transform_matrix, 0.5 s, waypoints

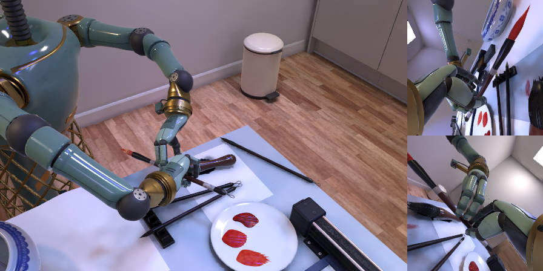R 509 -185 97, 25 48 -84, 24 81 53, 8, tips 13 27 105, 18 47 106, 3 48 105. L 468 -171 102, 32 -42 -85, 24 90 -36, 30, tips 12 -18 104, 18 -61 106, 4 -60 105. Camera 651 -715 693, -16 74 -66, 98 21 1
right matrix: -0.940 0.237 0.245 0.509 0.330 0.813 0.480 -0.185 -0.086 0.532 -0.842 0.097; gripper: 0.008; thumb: 0.013 0.027 0.105; index: 0.018 0.047 0.106; middle: 0.003 0.048 0.105
left matrix: -0.917 0.242 0.317 0.468 0.091 0.901 -0.423 -0.171 -0.388 -0.359 -0.849 0.102; gripper: 0.030; thumb: 0.012 -0.018 0.104; index: 0.018 -0.061 0.106; middle: 0.004 -0.060 0.105

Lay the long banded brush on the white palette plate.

right matrix: -0.862 0.384 0.330 0.525 0.497 0.765 0.409 -0.194 -0.096 0.517 -0.851 0.097; gripper: 0.000; thumb: 0.014 0.042 0.099; index: 0.017 0.036 0.102; middle: 0.003 0.044 0.104
left matrix: -0.917 0.241 0.317 0.403 0.091 0.901 -0.423 -0.133 -0.388 -0.359 -0.849 0.149
